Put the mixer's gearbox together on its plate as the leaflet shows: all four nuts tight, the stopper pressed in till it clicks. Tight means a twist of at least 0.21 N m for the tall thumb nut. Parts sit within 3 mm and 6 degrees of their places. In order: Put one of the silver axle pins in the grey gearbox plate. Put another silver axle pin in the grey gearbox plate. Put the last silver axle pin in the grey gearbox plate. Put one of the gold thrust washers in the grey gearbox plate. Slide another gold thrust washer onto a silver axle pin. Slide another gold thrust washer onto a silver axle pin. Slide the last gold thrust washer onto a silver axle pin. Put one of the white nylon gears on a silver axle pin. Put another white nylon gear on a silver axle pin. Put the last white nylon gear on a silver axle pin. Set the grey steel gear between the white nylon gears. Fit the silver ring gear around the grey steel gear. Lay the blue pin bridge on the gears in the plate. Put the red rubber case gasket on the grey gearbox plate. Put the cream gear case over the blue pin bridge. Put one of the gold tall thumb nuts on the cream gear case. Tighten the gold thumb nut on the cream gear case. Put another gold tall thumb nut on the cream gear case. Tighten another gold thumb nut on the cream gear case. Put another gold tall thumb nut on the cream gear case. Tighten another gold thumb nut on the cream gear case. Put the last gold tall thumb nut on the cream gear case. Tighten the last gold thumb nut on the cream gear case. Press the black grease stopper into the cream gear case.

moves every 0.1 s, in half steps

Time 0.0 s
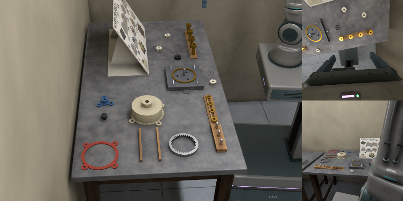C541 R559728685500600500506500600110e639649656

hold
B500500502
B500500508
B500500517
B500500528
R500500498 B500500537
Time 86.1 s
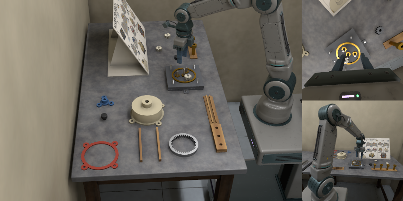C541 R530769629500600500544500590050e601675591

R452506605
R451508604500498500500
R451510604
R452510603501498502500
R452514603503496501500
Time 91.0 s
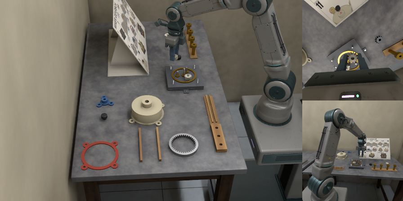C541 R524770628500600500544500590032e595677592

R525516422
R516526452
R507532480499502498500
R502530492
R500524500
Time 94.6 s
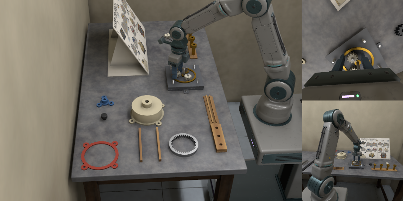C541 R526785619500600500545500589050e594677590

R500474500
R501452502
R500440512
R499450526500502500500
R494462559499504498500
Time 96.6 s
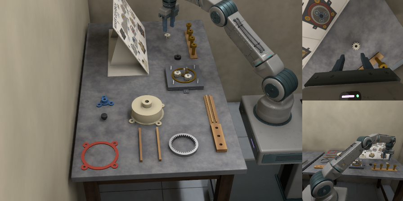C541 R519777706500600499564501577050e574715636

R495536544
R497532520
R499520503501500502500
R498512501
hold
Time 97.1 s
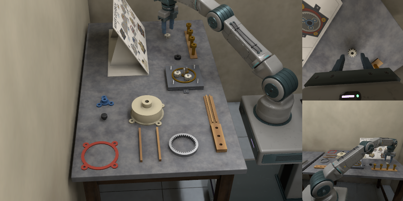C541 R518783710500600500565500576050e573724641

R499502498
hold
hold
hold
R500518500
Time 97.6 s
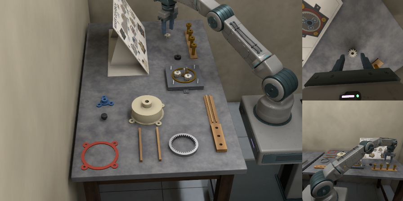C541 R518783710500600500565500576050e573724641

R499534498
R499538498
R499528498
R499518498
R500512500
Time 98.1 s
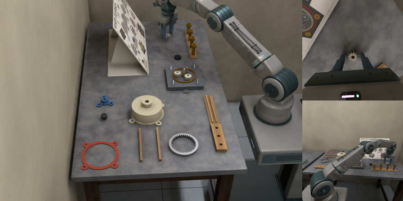C541 R518791710500600500565500576050e572725641

R500506500
hold
hold
R500500500500500500460
R500500500500500500460
R500500500500500500460
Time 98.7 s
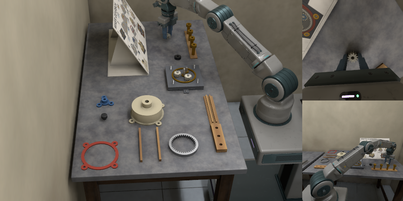C541 R518791710500600500565500576032e572725641

R500500500500500500490
R500500500500500500490
R500500500500500500490
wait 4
R502474499
R501452497
R504438486500504500500
R507446471500508500500
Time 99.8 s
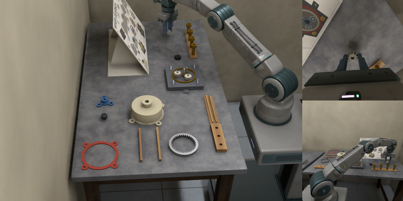C541 R518784709500600500566500575032e573722640

R512452440500516500500
R520458413500524500500
R523466395500528500500
R526474391500530500500
R527480388497530499500
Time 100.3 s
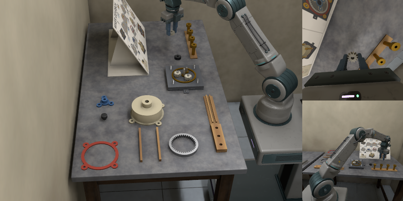C541 R523775688499600501579500561032e579698622

R527484386497530499500
R526484387499530498500
R524484388499532498500
R524484388499532498500
R527486388500532500500
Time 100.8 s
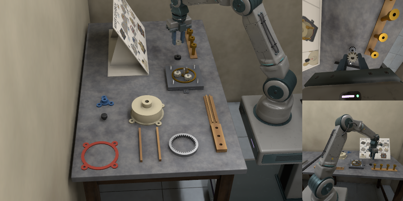C541 R529771663500600500592500540032e589682602

R527488388500530500500
R526492387498530501500
R523500390497530499500
R523508398497528499500
R518522426500520500500
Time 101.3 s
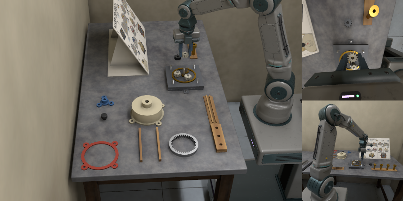C541 R536770632500600500599500512032e602674587

R511532455500512500500
R504536479499506498500
R501532493
R499522498
R498514501
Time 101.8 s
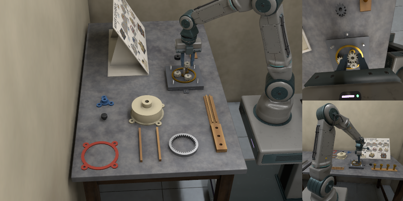C541 R538777626500600500600500506032e602674586

hold
hold
hold
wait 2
R500500500501500502500
R502502499
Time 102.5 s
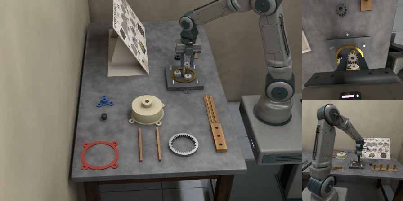C541 R537778626500600500600500506032e601674586

R502504499
R502508499
R500510500
R500512500
R500510500
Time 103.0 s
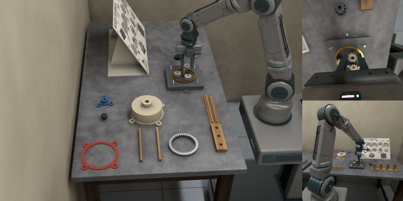C541 R538780626500600500600500506032e601674586

R500510500
R500510500
R500510500
R500510500
R500510500
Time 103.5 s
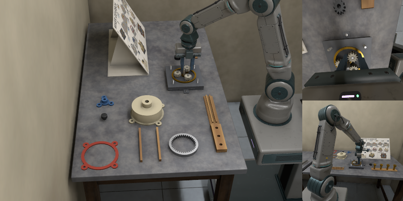C541 R538783626500600500600500506032e600675587

R500512500
R500510500
R500508500
hold
hold
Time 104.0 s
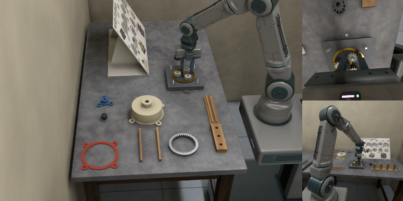C541 R538785626500600500600500506032e598675587

hold
R500500500500500500510
R500500500500500500509
hold
hold
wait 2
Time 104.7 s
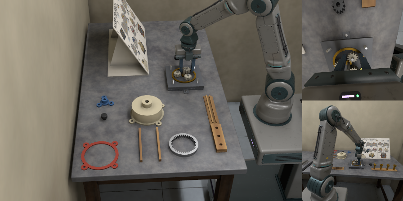C541 R538785626500600500600500506041e598675587

R500476500
R500452500
R499436503
R498440508500496500500
R493456532500486500500
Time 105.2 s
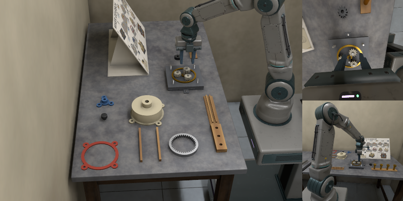C541 R537773627499600500600501508041e603673586

R489476557500476500500
R483496579500468500500
R479508590499462498500
R479518597500460500500
R478526595500460500500
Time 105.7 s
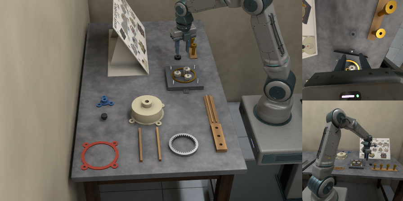C541 R532773648500600499593501537041e594678594

R482534586502464499500
R485540571502470499500
R491538544501480502500
R496532521
R499522503
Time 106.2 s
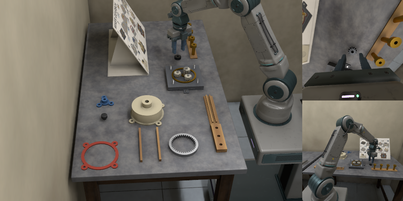C541 R530782661499600500584501554041e586685604

R500514500
R500508500
hold
hold
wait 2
R500514500500500500509
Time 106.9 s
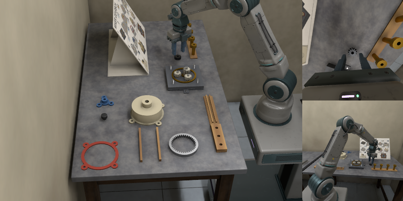C541 R530784661499600500584501554041e585685605

R500528500
R500532500
R500524500
R500516500502500499500
R500512500
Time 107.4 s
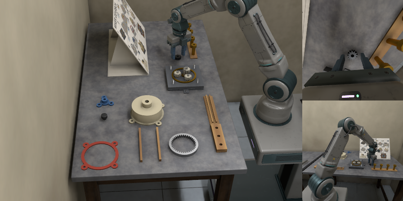C541 R530790661500600500584500554050e583687606

hold
hold
hold
R500500500500500500460
R500500500500500500460
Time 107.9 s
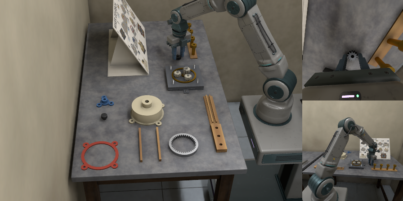C541 R530790661500600500584500554033e583687606

R500500500500500500465
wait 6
R500476500
R499452498
R501438490
R502442476
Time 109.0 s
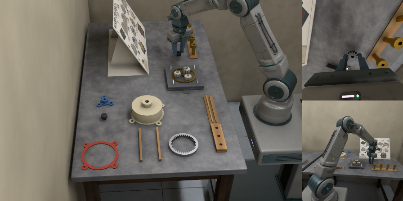C541 R530783660500600501584500554033e585685604

R506446446
R509448419
R512454399
R512462392497498499500
R513470389
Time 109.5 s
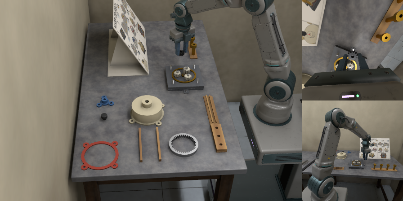C541 R532771640500600500584500554033e597677592

R512476392
R510490405
R509504426
R505516456
R501522481
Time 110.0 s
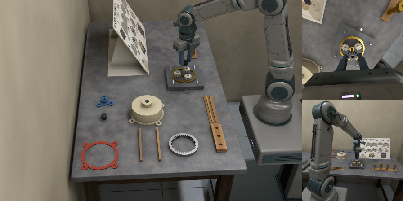C541 R535769619500600500584500555033e606673584

R499520498
R501514502
R501506502
R500502500
hold
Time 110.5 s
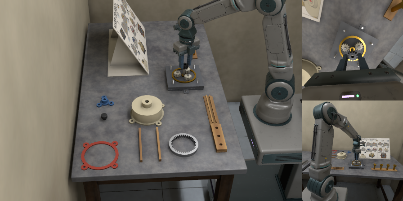C541 R535773619500600499584500555033e605673584

hold
hold
R500502500
R498506501
R498510501
R498512501503500501500
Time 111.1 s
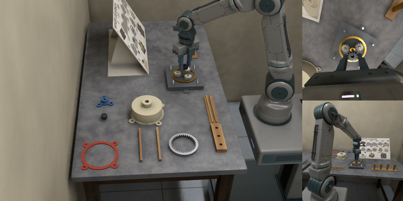C541 R534774619500600500584500555033e604673585

R500510500
R502510499
R500512500
R500512500
R500512500
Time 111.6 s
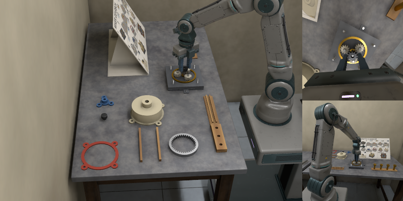C541 R534777619500600501584500555033e603674585

R500510500
R500512500
R500512500
R500512500
R500510500
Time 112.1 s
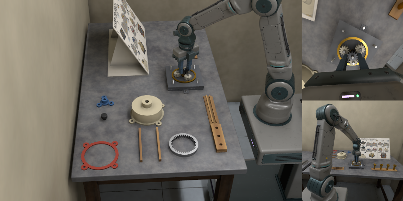C541 R534780619500600501584500555033e601674585

R500510500
R500510500
R500508500
R500504500
R500502500
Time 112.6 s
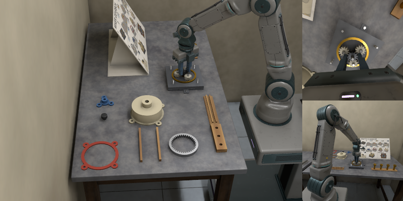C541 R534782619500600501584500555033e600674585

hold
hold
hold
R500502500499500498510
R500502500499500498507
hold
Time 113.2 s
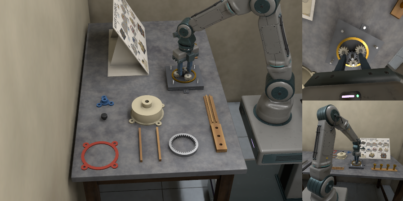C541 R535782619500600500584500555040e600675586

R500502500500500500500
hold
hold
hold
R500476500
R499452498
